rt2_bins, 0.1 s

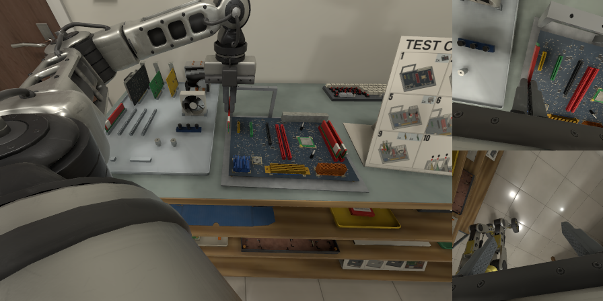R 334 -439 272, 0 0 -100, 0 -100 0, 110. L 401 366 109, 0 0 -100, 69 -72 0, 4. Base. Head 46 45. Camera 96 59 375, 49 51 -70, 72 -69 0

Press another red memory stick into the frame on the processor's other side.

0 128 128 128 128 128 128 0 138 113 125 128 128 128 254 128 128 128 128 128
